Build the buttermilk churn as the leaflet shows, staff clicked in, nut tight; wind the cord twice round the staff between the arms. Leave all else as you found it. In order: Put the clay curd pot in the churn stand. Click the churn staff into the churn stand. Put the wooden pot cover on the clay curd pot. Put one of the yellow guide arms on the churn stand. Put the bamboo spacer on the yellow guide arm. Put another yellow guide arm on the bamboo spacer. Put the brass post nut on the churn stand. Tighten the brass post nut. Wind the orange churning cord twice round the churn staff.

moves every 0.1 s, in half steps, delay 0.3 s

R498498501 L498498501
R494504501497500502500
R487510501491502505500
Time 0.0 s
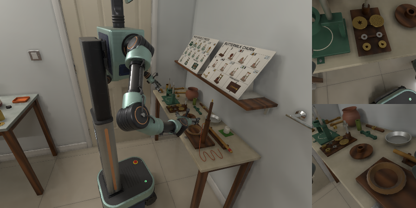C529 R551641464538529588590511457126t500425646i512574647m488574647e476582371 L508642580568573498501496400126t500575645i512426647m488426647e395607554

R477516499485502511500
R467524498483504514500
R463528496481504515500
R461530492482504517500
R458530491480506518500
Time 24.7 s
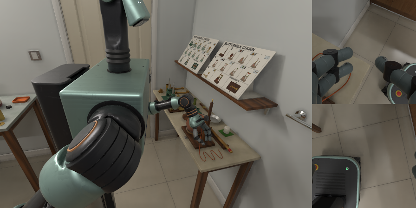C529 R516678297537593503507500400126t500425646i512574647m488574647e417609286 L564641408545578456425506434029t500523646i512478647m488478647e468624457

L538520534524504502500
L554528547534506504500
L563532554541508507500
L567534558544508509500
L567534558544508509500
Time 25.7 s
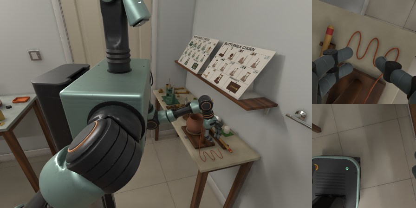C529 R516678296537593503507500400126t500425646i512574647m488574647e417609286 L588654429533594497417528452029t500523646i512478647m488478647e498629435

L565534558539510517500
L560530553537508516500
L543522540527506512500
L526512526517504506500
L510504513508502502500
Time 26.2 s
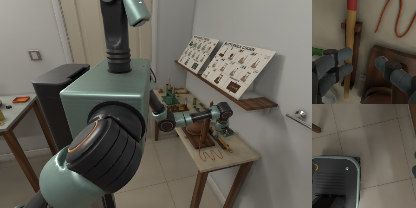C529 R516678296537593503507500400126t500425646i512574647m488574647e417609286 L605664445519594529408528471029t500523646i512477647m488478647e518622427

hold
hold
hold
L501506502
L502516503
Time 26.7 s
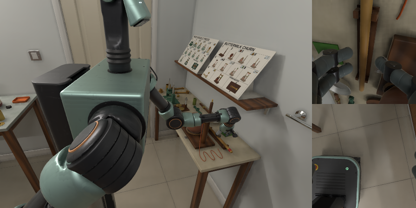C529 R516678296537593503507500400126t500425646i512574647m488574647e417609286 L611666450515591539406525476029t500523646i512477647m488478647e523619425

L503532505501500497500
L507542508
L508544507
L510538506
L506536503
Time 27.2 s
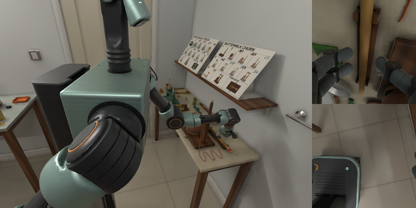C529 R516678296537593503507500400126t500425646i512574647m488574647e417609286 L611672451516591539407527476029t500523646i512477647m488478647e523618425

L505530502
L503522501
L503512501
L500506500
L500500500
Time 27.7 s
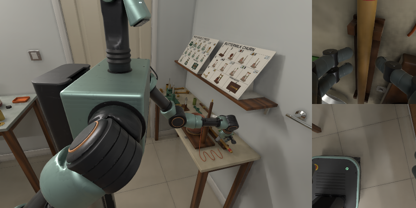C529 R516678296537593503507500400126t500425646i512574647m488574647e417609286 L614682452516591539407527476029t500523646i512477647m488478647e527616425

hold
hold
hold
hold
L496498500
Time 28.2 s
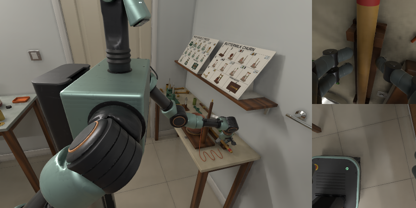C529 R516678296537593503507500400126t500425646i512574647m488574647e417609286 L614683452516590539407527476029t500523646i512477647m488478647e527615425

hold
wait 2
Lt500496500i500504500m500504500
Lt500492500i500508500m500507500
Lt500491497i500507498m500507498
Lt500497500i500503500m500503500
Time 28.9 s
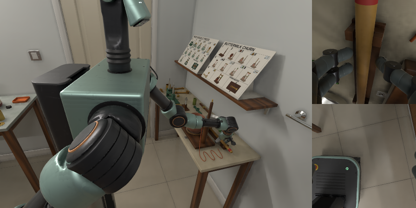C529 R516678296537593503507500400126t500425646i512574647m488574647e417609286 L614683452516591539407527476029t500523646i512478647m488478647e527615425

Lt500496500i500504500m500504500
Lt500490497i500508498m500508498
Lt500478489i500517493m500517493
Lt500470481i500524487m500525487
Li500524488
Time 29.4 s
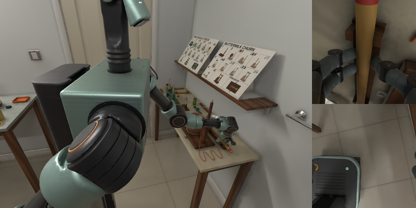C529 R516678296537593503507500400126t500425646i512574647m488574647e417609286 L614683453516590539407527476014t500516645i512484647m488484647e527615425

Lt500471483i500525488m500526488
hold
hold
L498490501
L499478498
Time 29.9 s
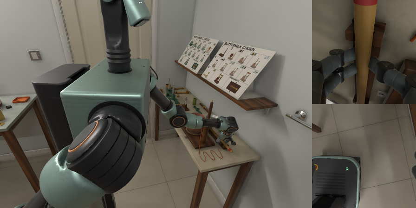C529 R516678296537593503507500400126t500425646i512574647m488574647e417609286 L614683453516590540407527477010t500512643i512486646m488485646e527615425

L497460495502500499500
L496446484503498498500
L492432470506498494500
L485424458508496493500
L481416458509494492500
L480410468508494491500
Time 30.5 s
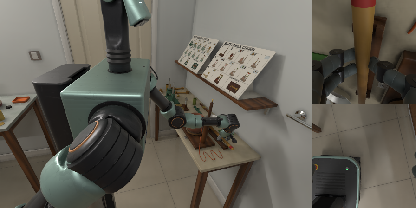C529 R516678296537593503507500400126t500425646i512574647m488574647e417609286 L614676451517590540407528477010t500512643i512486646m488485646e525617425

L478410494502492492500
L478412522497488495500
L478418554493486495500t500472484m500527487
L477432573489486497500
L474442588486486496500
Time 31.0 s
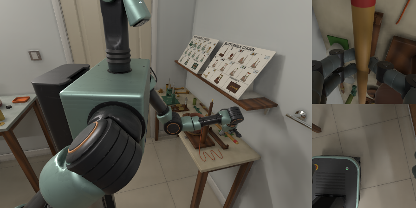C529 R516678296537593503507500400126t500425646i512574647m488574647e417609286 L609652444521586546411536473010t500512643i512486646m488485646e520621419

L471454595485488497500
L466464598486488496500
L461474598488486495500
L454482597489486493500
L446490595491486489500
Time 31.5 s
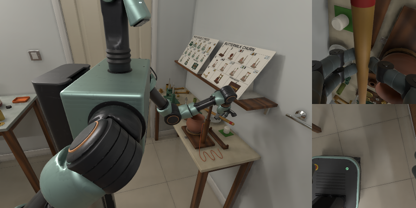C529 R516678296537593503507500400126t500425646i512574647m488574647e417609286 L602636465519590538416536458010t500512643i512486646m488485646e518617445

L440500589494486485500
L437508584497486483500
L440514577500484479500
L445518573502482476500
L460524571508476473500
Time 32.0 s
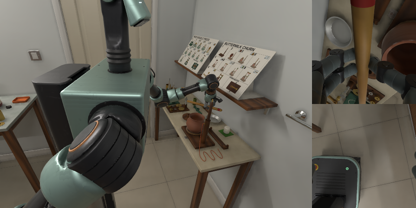C529 R516678296537593503507500400126t500425646i512574647m488574647e417609286 L589635490524591534427540445010t500512643i512486646m488485646e497605477

L478526570510472469500
L507522569514468467500
L534514564516464471500
L542510543513470479500
L534504524509480488500
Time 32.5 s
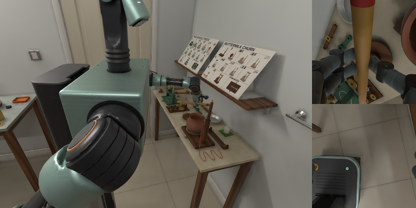C529 R516678296537593503507500400126t500425646i512574647m488574647e417609286 L579641510537581546452559435010t500512643i512486646m488485646e480587492

L522498511506490494500
L508496502503496498500
L499496498
Lt500473485m500527486
hold
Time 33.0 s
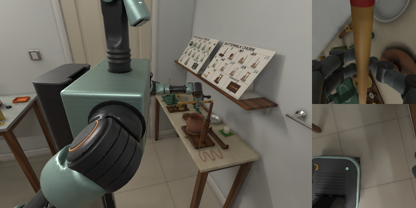C529 R516678296537593503507500400126t500425646i512574647m488574647e417609286 L588643520537572559473569433010t500512643i512486646m488485646e487602482

hold
hold
L500496496
L499496494
hold
hold
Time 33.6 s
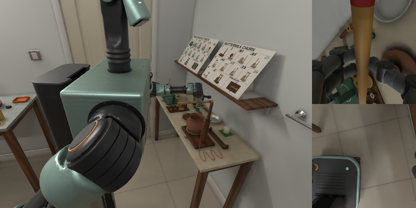C529 R516678296537593503507500400126t500425646i512574647m488574647e417609286 L588643520537571560473570433010t500513643i512486646m488485646e487602482

hold
B498503500
B493509500
B486517500
B479524500
B474531500
